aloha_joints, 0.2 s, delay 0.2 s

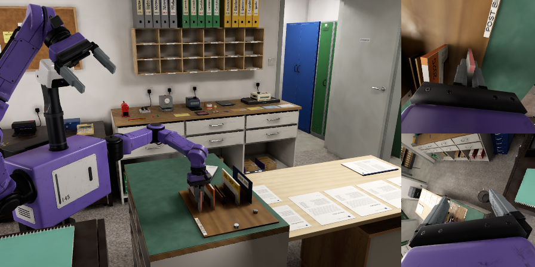R joints 150 24 107 64 43 140 14, 419 -128 676, 73 13 -67, -19 -90 -38, 94. L joints 85 91 91 116 61 98 -48, 421 405 65, 6 -7 -100, -69 -73 1, 12. Torso joints 743. Base. Camera 1065 -738 782, -46 84 -30, 88 48 -1
[1.481, 1.586, 1.585, 2.029, 1.057, 1.705, -0.836, 0.13, 2.613, 0.414, 1.861, 1.111, 0.744, 2.452, 0.242, 1.00, 0.743, 0.000, 0.000, 0.000]

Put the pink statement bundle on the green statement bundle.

[1.608, 1.696, 1.674, 2.030, 1.129, 1.860, -0.915, 0.00, 2.615, 0.413, 1.862, 1.112, 0.744, 2.453, 0.244, 1.00, 0.743, 0.000, 0.000, 0.000]
